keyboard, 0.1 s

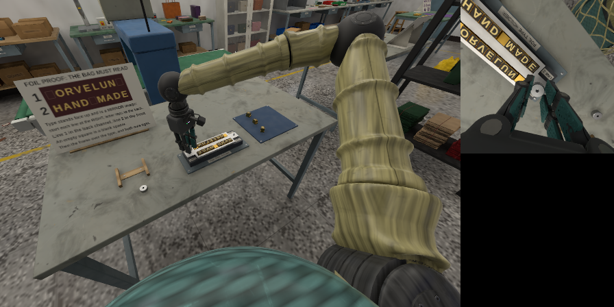R -165 457 490, 0 100 0, -50 0 -87, 23. Base. Camera 541, 0 72 70, 100 0 0

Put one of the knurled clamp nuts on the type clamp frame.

> f2 x23
